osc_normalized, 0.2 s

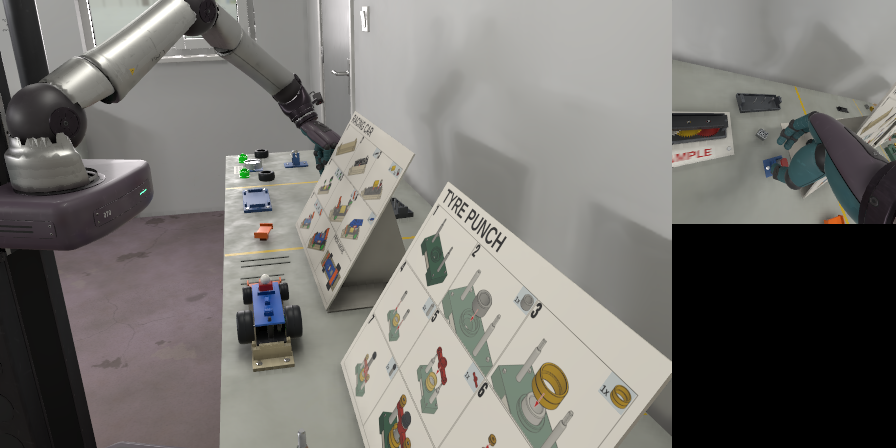R 426 526 97, -1 -1 -100, 93 -36 0, 30, tips 15 24 124, 23 69 125, 7 69 125, -10 40 66, -21 39 60. Base. Camera 666 -820 482, -16 92 -35, 99 16 -3

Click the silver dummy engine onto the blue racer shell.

[0.161, 0.000, -0.099, 0.000, 0.000, 0.000, 0.39, 0.000, 0.000, 0.000, 0.000, 0.000, 0.000, 0.000, 0.000, 0.000, 0.000, 0.000, 0.000, 0.000, 0.000, 0.000, 0.000, 0.000, 0.000]
